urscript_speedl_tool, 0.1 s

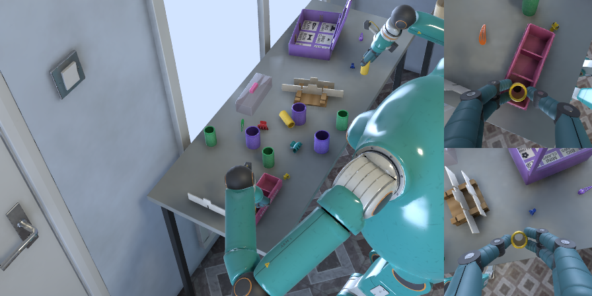R 369 1295 1504, -33 90 27, 63 -1 77, 18, tips 0 -17 145, 12 17 146, -12 18 146. L -37 1339 973, 8 93 36, 98 0 -20, 21, tips 0 21 145, 12 -17 146, -12 -18 146. Base. Camera 1396, -7 75 66, 100 9 0

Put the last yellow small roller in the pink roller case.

speedl(in_tool([0.038, -0.216, -0.066, 0.11, 0.01, -0.27]), a=5) # right
rq_move(248) # right
set_thumb([0.000, 0.000, 0.000]) # right
set_index([0.000, 0.000, 0.000]) # right
set_middle([0.000, 0.000, 0.000]) # right
speedl(in_tool([0.034, -0.001, -0.096, 0.04, 0.01, -0.07]), a=5) # left
rq_move(198) # left
set_thumb([0.000, 0.009, -0.001]) # left
set_index([0.000, 0.000, 0.000]) # left
set_middle([0.000, 0.000, 0.000]) # left
set_base([0.000, 0.000, 0.00])
